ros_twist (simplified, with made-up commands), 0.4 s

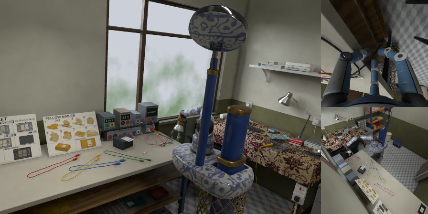R 576 -244 -19, -3 30 -95, -83 -54 -15, 20, tips 0 -19 147, 15 9 146, -16 9 146. Base. Camera -875 1146 818, 75 -61 -26, -61 -79 9

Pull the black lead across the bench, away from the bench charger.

twist: {linear: {x: -0.001, y: 0.007, z: -0.005}, angular: {x: 0.08, y: 0.01, z: -0.10}}
gripper: {position: 0.009}
thumb: {thumb_x: 0.000, thumb_y: 0.016, thumb_z: -0.001}
index: {index_x: -0.010, index_y: -0.004, index_z: 0.000}
middle: {middle_x: 0.011, middle_y: -0.006, middle_z: 0.000}
cmd_vel: {linear: {x: 0.000, y: 0.000}, angular: {z: 0.000}}
